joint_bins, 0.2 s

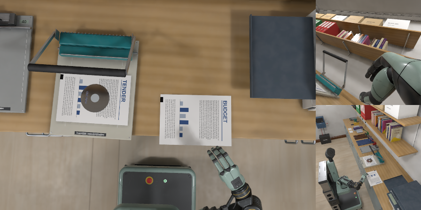R joints 61 114 12 12 103 -90 -66, 418 -197 156, 75 51 -42, 35 24 91, 36, tips 15 21 124, 21 72 125, 4 72 126, -12 73 121. Torso joints 311. Camera 479 -10 1130, 11 1 -99, 3 -100 -1

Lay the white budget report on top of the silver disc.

128 129 128 128 128 128 129 96 128 128 128 128 128 128 128 128 128 128 128 128 114
